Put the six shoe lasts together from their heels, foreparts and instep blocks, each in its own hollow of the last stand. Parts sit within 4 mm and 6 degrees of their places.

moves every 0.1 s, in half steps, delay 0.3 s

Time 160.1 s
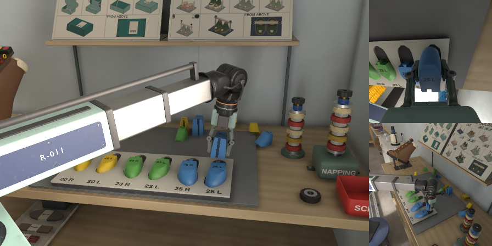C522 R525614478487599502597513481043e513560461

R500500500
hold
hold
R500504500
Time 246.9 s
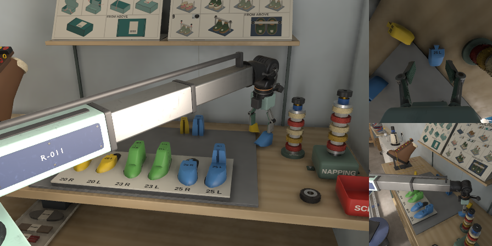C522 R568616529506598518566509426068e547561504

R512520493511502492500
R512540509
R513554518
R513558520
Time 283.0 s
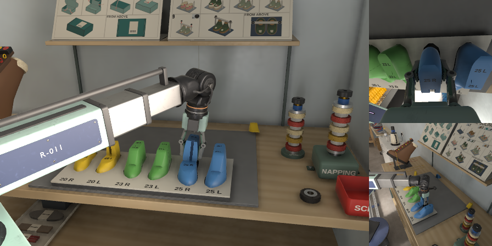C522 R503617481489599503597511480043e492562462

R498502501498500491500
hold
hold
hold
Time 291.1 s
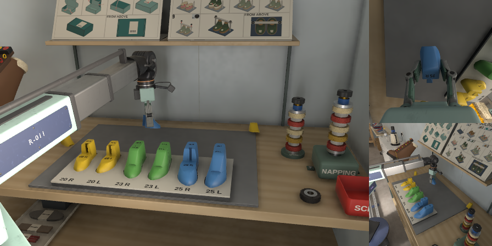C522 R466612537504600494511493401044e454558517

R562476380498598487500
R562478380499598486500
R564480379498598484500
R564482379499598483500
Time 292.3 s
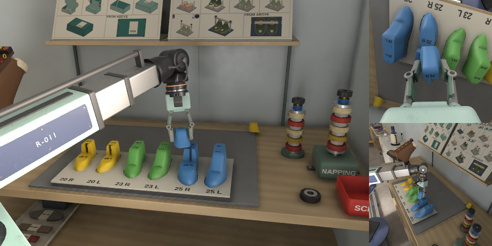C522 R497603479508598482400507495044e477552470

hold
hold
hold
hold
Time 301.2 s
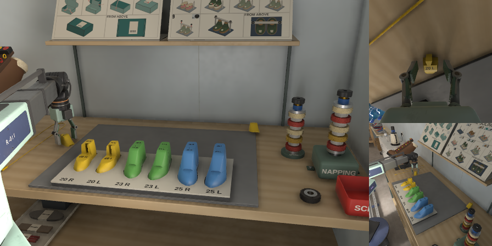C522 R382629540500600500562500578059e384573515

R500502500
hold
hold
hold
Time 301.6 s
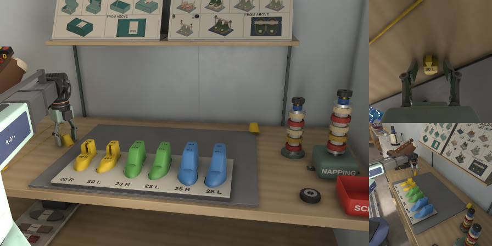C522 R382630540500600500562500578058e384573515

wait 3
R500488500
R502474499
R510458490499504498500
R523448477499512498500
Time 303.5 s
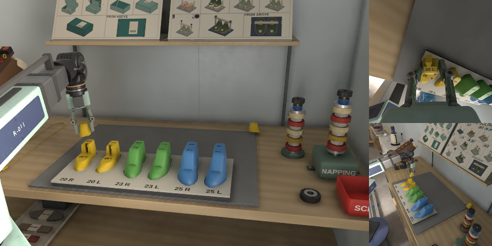C522 R413607509506600499596494529037e407555486

R573512424502542493500
R552512446502530496500
R528508471500516497500
hold
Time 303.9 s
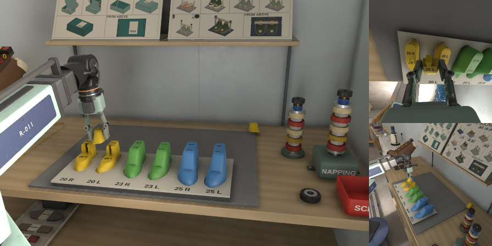C522 R430607493510600499599490496037e418555470

R505500496
hold
hold
hold
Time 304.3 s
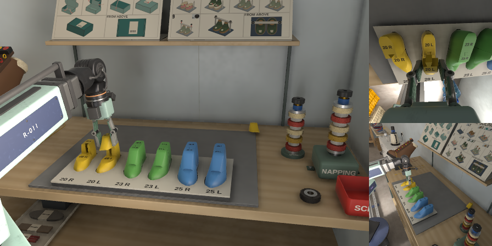C522 R436609486511599498598489483037e423556464

hold
R500506500
R501512502
R501514502
R500514503500502497500
R498510504
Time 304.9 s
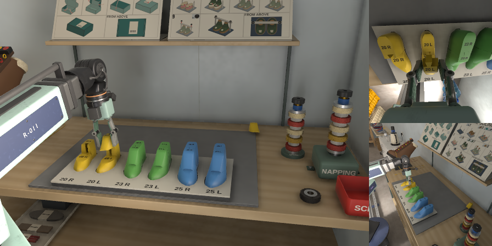C522 R436609486511599498598488483037e423557464

R495506506500500500500
R496506505502500506500
R500508503501500512500
R502506499503500518500
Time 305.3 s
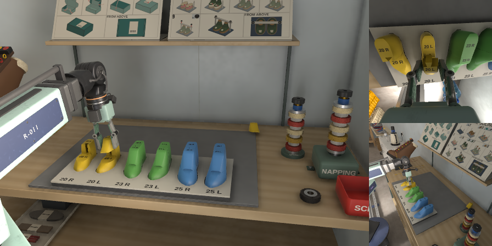C522 R436611487513599498598487482037e422558464

R506506498504500522500
hold
hold
hold
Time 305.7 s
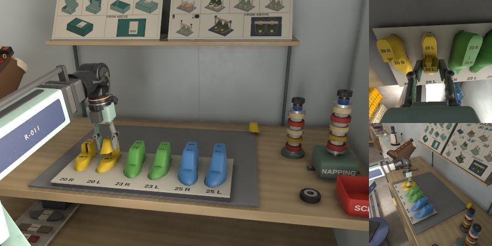C522 R436612487506600499598494482037e424559464

hold
hold
R499512498
R499522498
R499532498
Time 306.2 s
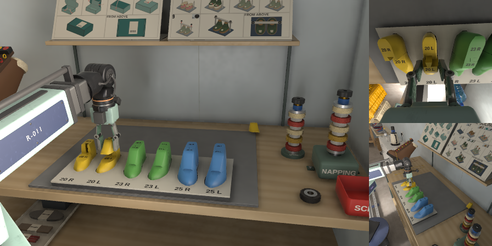C522 R437612487500600500598500482037e428559464

R500532500
R500528500
R500520500500500500517
R500512500
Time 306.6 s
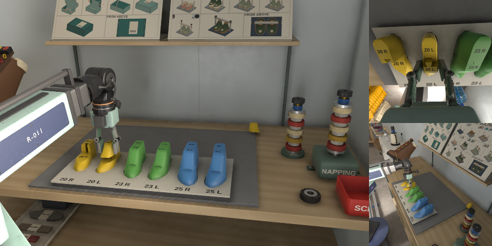C522 R437616487500600500598500482037e428561463

hold
R500504500
hold
hold
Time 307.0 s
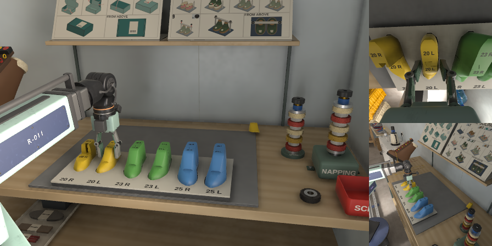C522 R437619487500600500598500482052e428565463

hold
R500484500
R501466502
R502448503
R507442510
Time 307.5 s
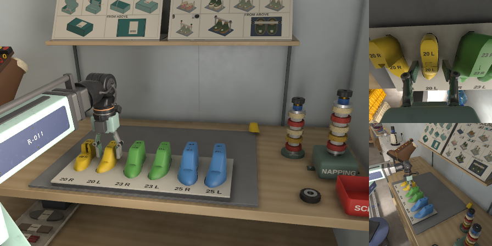C522 R437619487500600500598500482055e428565463

R526444528501498502500
R551454547501498502503
R585466569501496502500
R613478582501494502500
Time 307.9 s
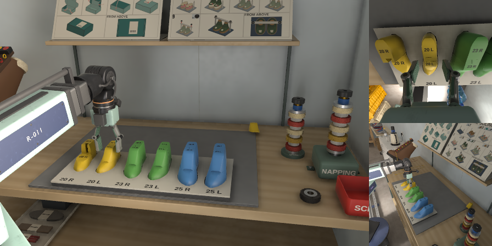C522 R437613487500600500598500482055e428560464

R634488587501494502500
R644498587503494500500
R649504583503494500500
R651510579503492500500
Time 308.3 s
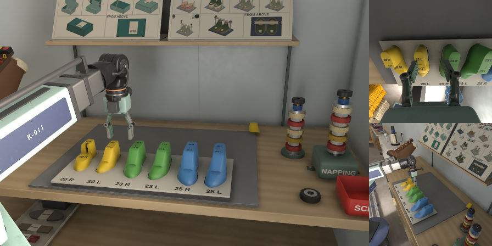C522 R448606497499600501599501484058e439554474

R652514578503492500500
R653518575503494500500
R654520574503494500500
R656520572503494500500
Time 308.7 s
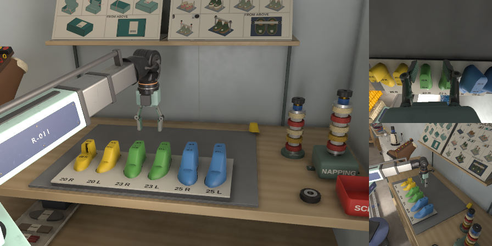C522 R471606511498600502599502488058e460553488

R655522571503494500500
R655520571503494500500
R656518570504494499500
R656518570504494499500
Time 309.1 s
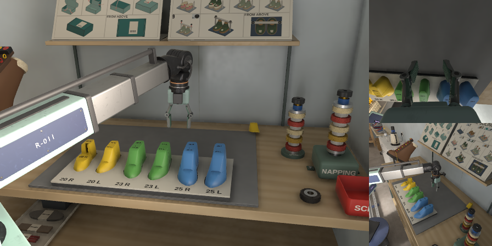C522 R496609523497600503600503492057e484556501

R655516568503494500500
R655514568503494500500
R656512567503494500500
R656512567503492500500
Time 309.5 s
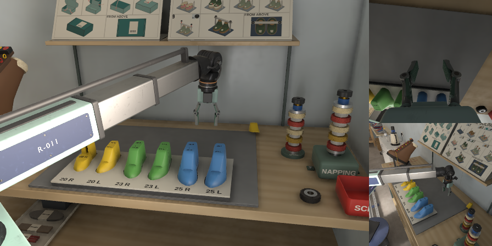C522 R521612535497600505600504495058e508558513

R651510563503494500500
R638510559503494500500
R610508545
R577506532502496499500
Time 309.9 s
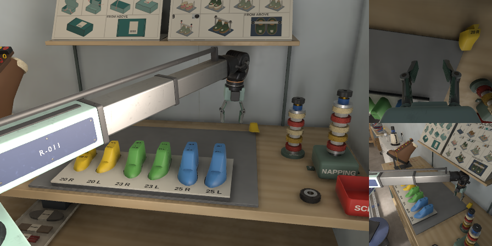C522 R546615546496600506600504499058e532560524

R542502519
R519500508
R507500502
hold
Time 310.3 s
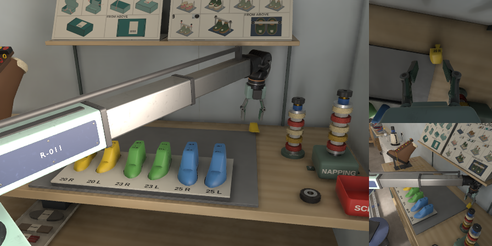C522 R566616555495600507600505502058e551561533

hold
hold
hold
R500518497498500501500
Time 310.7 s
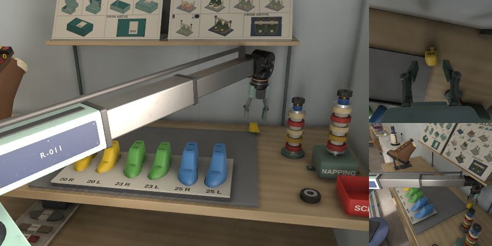C522 R568616556495600507600504502058e553561534

R502536496497502502500
R502550496
R500552497
R499542498
R499534498500500500467
R500520500
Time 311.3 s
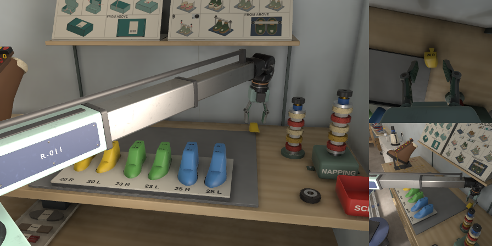C522 R568621555495600506600505502057e554565534

R500510500
R500504500
hold
hold
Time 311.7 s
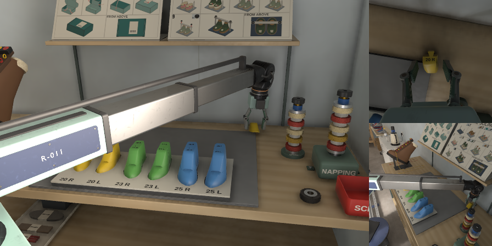C522 R568627555494600506600506502057e554570534

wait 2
R500494500
R497486500
R486476495
R470472490503498500500
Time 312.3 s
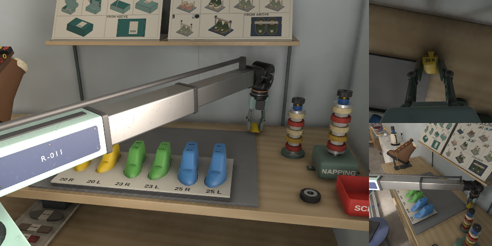C522 R568627555495600506600505502036e554571534

R441474479507498500500
R413478468512498499500
R387484458516498498500
R371490453518496497500
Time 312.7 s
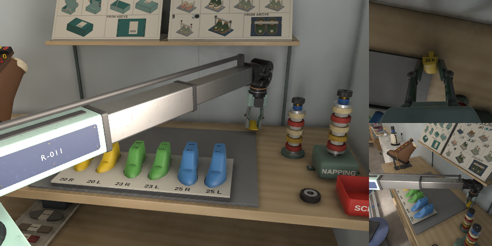C522 R565623554494600506600505502036e552568533

R364498450518496497500
R362502451516496498500
R363506449516496498500
R364510450516496498500
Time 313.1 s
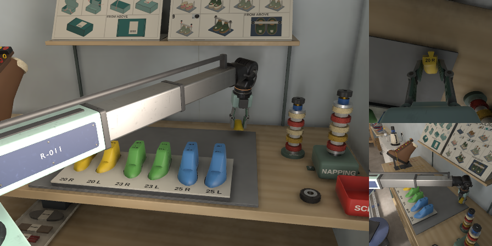C522 R548621547496599515600504504036e536566523

R368512452518496497500
R379514454516496498500
R405516464513496498500
R431518475
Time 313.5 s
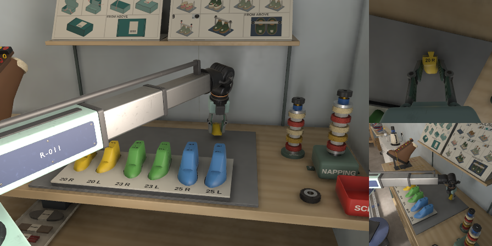C522 R526622539497597523600502507036e514568509

R462518486504498499500
R482516493
R493512498501500502500
R498508501
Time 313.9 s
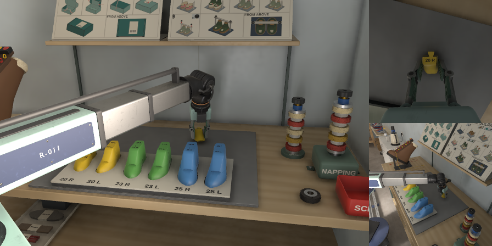C522 R510625533498595530600500508036e497571497

R500504500
hold
hold
R500502500500500500521
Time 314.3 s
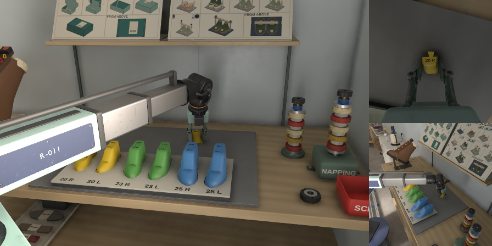C522 R509627533497595531600500509036e495573496

hold
hold
hold
hold
hold
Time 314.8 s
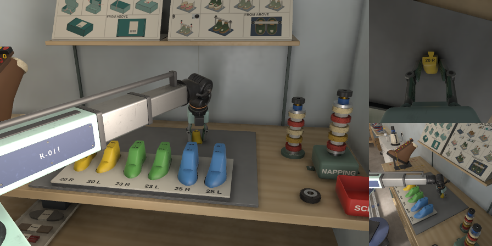C522 R509627533497595531600500509051e495573496

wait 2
R501492502496500498500
R501484502489500498500
R499476506479500499500
R499470508469500499500
R500466513463500498500
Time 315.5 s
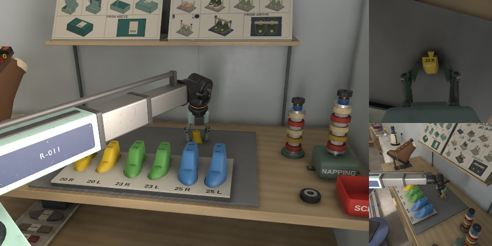C522 R509626533497595530600500509057e495573496

R500466513460500497503
R500468510468500497503
R499472508476500498503
R498480504486500498500
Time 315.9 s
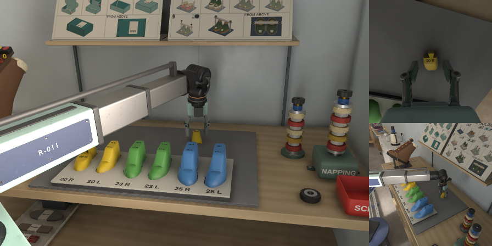C522 R509622534499599514600500509057e495567505

hold
hold
R500500500
hold
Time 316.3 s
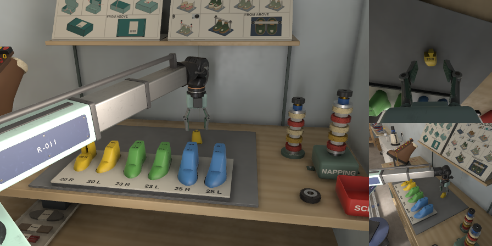C522 R509617535500600501600500509060e495563514

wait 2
R500518500
R500534500
R500548500
R500550500
R498540501
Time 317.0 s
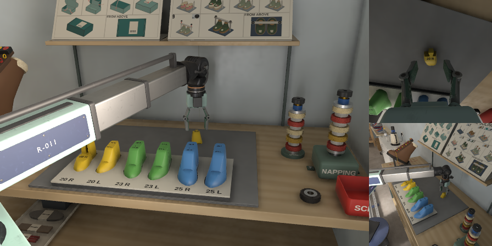C522 R509618535500600500600500509060e495563515

R498530501
R500518500
hold
hold
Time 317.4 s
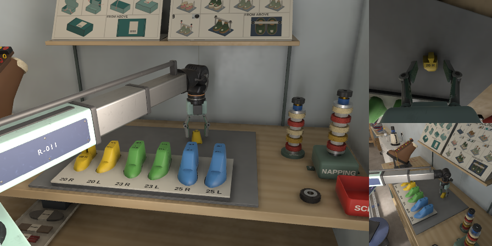C522 R509625536500600500600500509060e495569515

R500500500500502500466
hold
R500502500
hold
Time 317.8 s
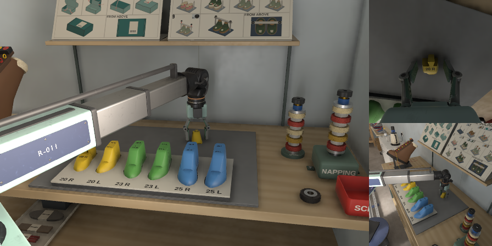C522 R509628536500600500600500509060e495571515

hold
hold
hold
hold
